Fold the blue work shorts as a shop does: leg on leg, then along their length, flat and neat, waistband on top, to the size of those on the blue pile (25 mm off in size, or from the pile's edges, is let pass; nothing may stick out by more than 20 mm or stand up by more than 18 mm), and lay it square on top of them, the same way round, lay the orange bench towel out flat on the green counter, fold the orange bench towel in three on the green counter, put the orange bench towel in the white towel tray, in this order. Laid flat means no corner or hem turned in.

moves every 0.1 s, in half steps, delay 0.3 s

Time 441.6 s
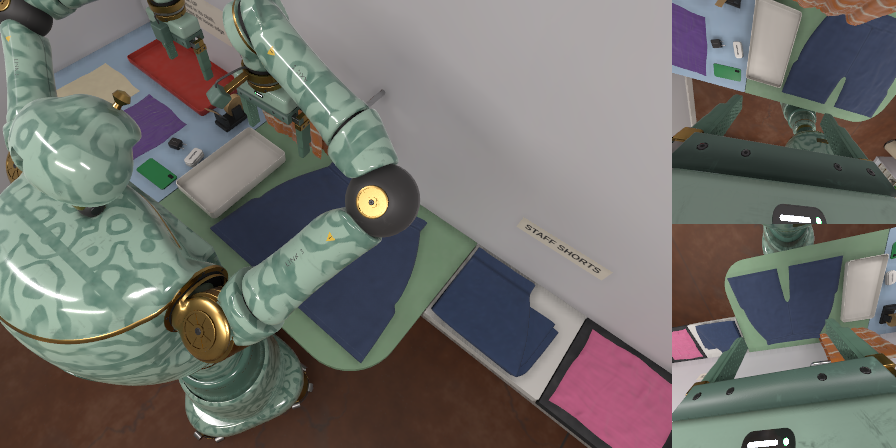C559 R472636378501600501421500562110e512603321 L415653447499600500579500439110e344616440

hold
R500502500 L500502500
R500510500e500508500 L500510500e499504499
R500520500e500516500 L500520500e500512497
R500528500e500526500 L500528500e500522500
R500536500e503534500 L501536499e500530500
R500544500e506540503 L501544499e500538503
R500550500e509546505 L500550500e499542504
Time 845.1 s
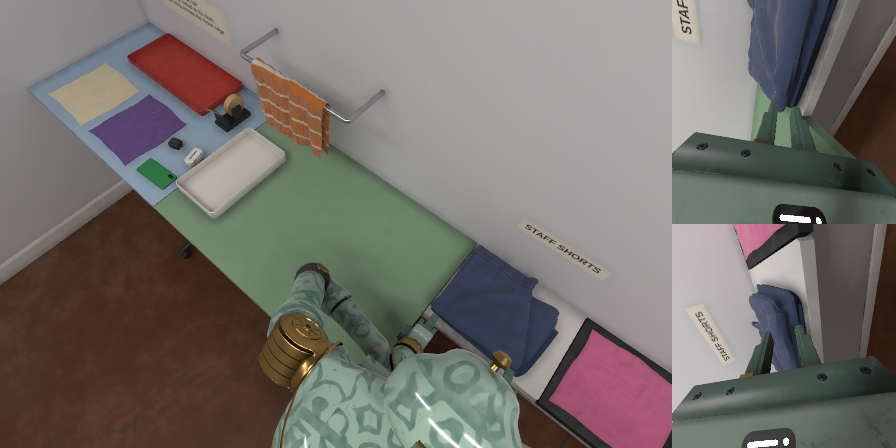C559 R604766299558548566468588464001e634730226 L563766331558548566468588464000e482737350

R501476501484498515500 L503478500484502512500
R501476501482498516500 L506474500481502515500
R503474503483498519500 L507474501478502515500e515490511
R502474504483498519500 L507476501478502515500
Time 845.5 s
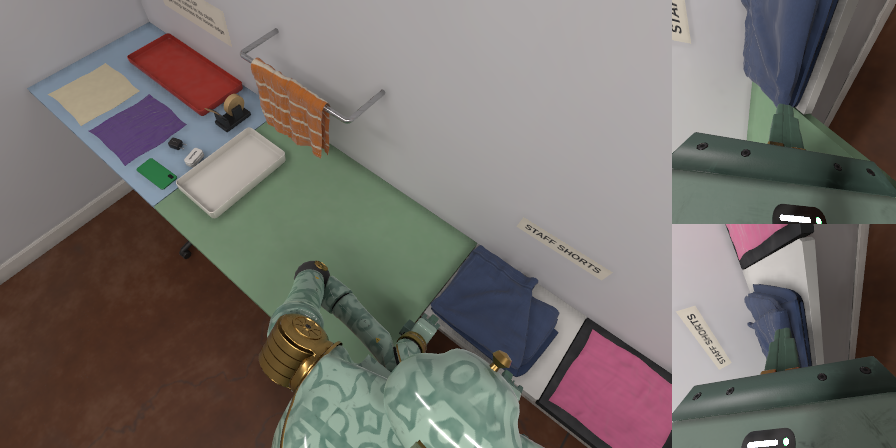C559 R604762299552559561461581456000e637727226 L564762331555559559461581456000e482736351

R502476507483498519500e519466515 L507474501481502515500
R500476508483498519500 L510474501479502514500
R501476511483498519500 L513476501478502515500
R499478516483498519500 L514478502478502515500
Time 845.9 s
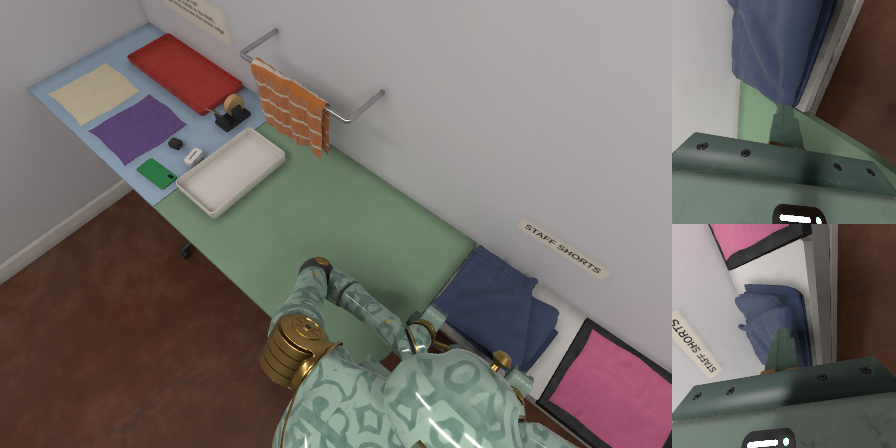C559 R605757300542574553451568445000e640720227 L565757332548574548451568445000e486734352

R497478519483498519500 L519478503478502515500
R497478521483498519500 L519480503478502515500
R497478524481498521500 L521478503478502515500
R496478526483498519500 L523478502479502514500
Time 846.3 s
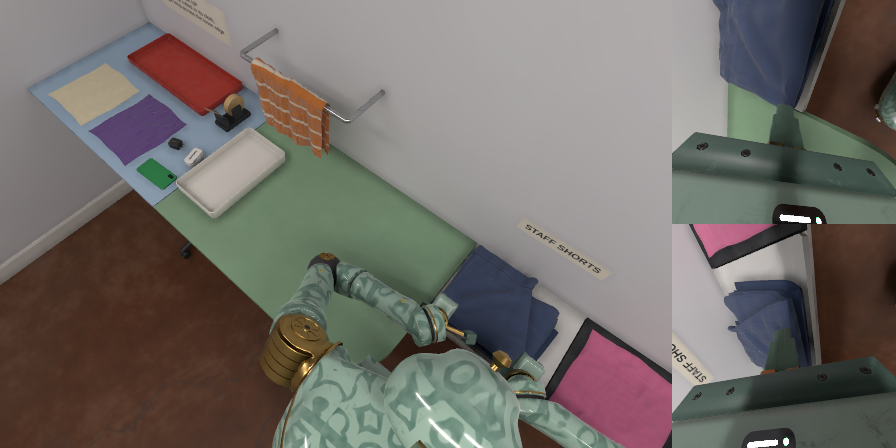C559 R605752303529585543443552437000e643713232 L569752332539585534443552436000e492730354

R496480526484498518500 L521480503481502512500
R495482523487498515500 L520484502482502511500
R495486517492500512500 L516488501485500508500
R498492511495500509500 L510492501490500505500
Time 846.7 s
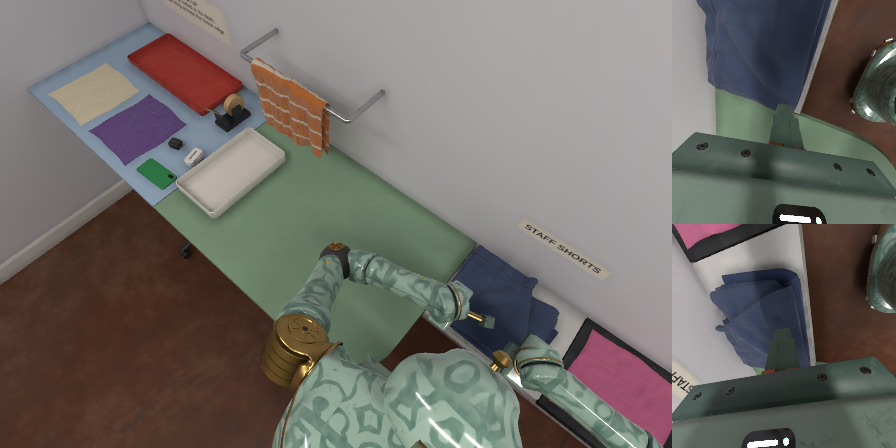C559 R604747309516594532438534430000e644707238 L574747333529593520438535430000e499723357

R497496506496500504500 L506494500
hold
hold
hold
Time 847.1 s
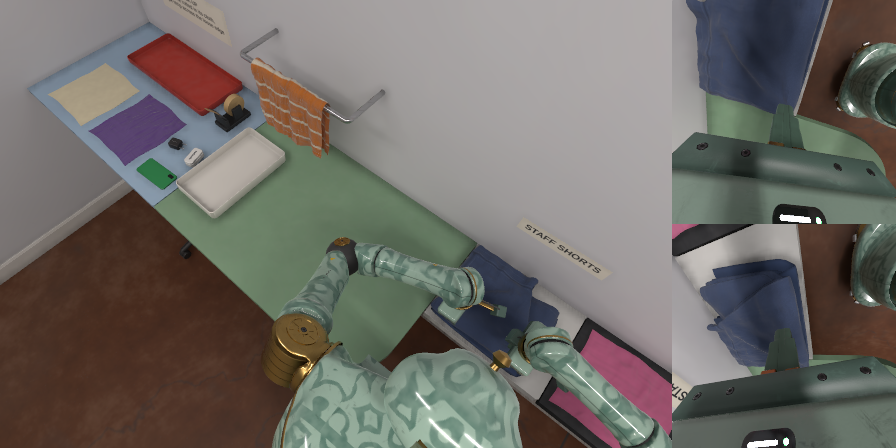C559 R604746312509596527436526428000e644705242 L576745334525596513436526428000e502720358

hold
hold
R501500499 L499502501
R503502500
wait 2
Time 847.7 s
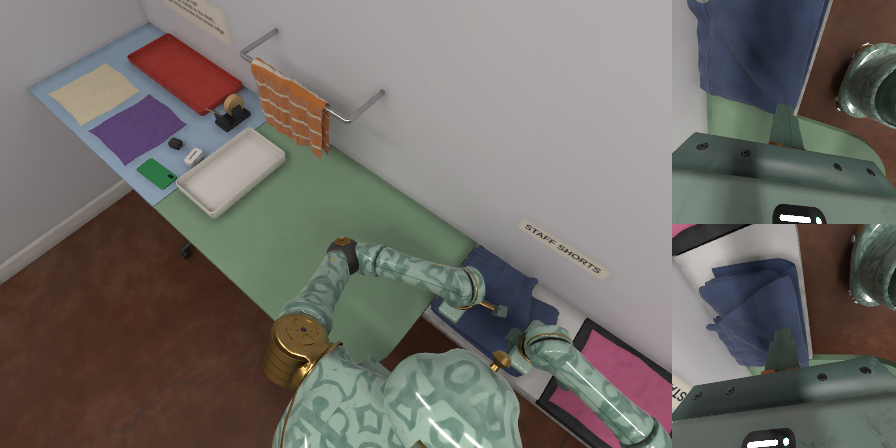C559 R604746312509596526436526428000e644705242 L576745334525596513436527428000e502721358

hold
R492502506 L497504503499500501500
R487508515500498503500 L495510506
R484516523499498507500 L491518510496500502500
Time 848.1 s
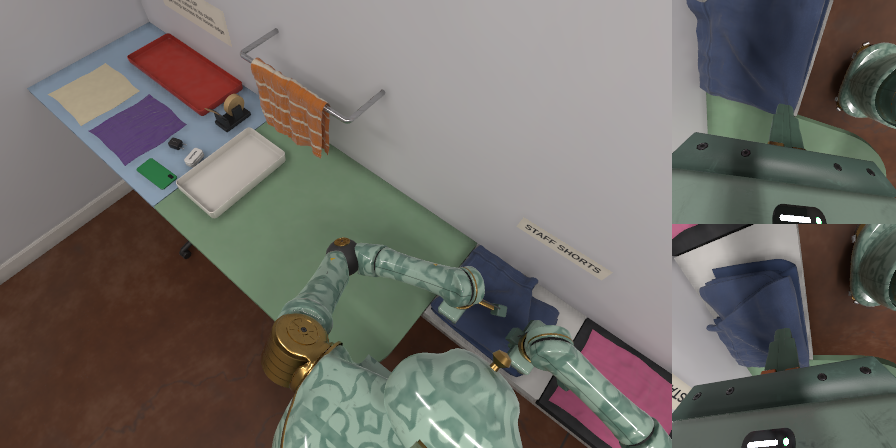C559 R604746312509596526436526428000e644705241 L576746334525596513436527428000e502721358

R480522528498500509500 L488526513494502503500
R476526532499500510500 L488532516493502505500
R472532534499498510500 L488536516492500503500
R475538531501498511500 L488540513492500503500e478532483
